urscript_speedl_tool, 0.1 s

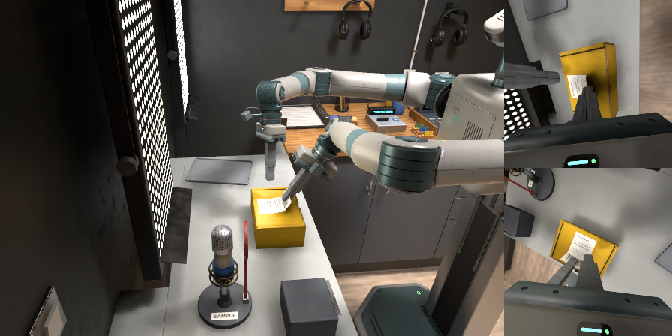R 64 593 956, 2 96 -29, -34 28 90, 0. L 118 642 912, -53 85 -3, 85 53 7, 0. Base. Camera 754, 0 51 86, 100 -1 0

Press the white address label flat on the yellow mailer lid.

speedl(in_tool([0.078, -0.069, 0.138, 0.35, -0.17, 0.41]), a=5) # right
rq_move(254) # right
speedl(in_tool([0.000, 0.000, 0.000, 0.00, 0.00, 0.00]), a=5) # left
rq_move(255) # left
set_base([0.000, 0.000, 0.00])
